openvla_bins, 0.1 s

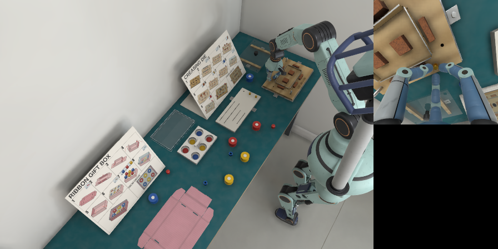R 495 -279 1797, 9 53 84, -99 -2 11, 15, tips 0 -15 146, 14 8 147, -13 8 146. Base. Camera 1443, -8 -54 -84

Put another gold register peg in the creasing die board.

120 130 121 128 126 125 39 128 128 128 128 128 128 128 128 128 128 128 128
